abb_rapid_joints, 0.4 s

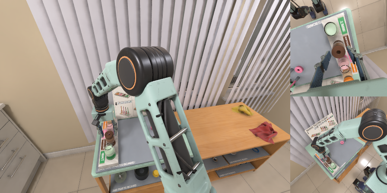R joints -20 33 12 95 -8 53 35, 485 251 137, 0 0 -100, 1 100 0, 62. Torso joints 384. Base. Camera 7 120 699, 81 -14 -57, -17 -99 0
MoveAbsJ [-19.8,33.0,12.1,95.3,-8.0,52.5,35.3], vmax, fine, tool0;
g_MoveTo 61.8;
Set_torso [384.4];
Set_base [0.0,0.0,0.0];

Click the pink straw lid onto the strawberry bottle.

MoveAbsJ [-13.5,29.9,13.8,95.9,-8.2,55.0,22.1], vmax, fine, tool0;
g_MoveTo 67.8;
Set_base [0.0,0.1,0.0];
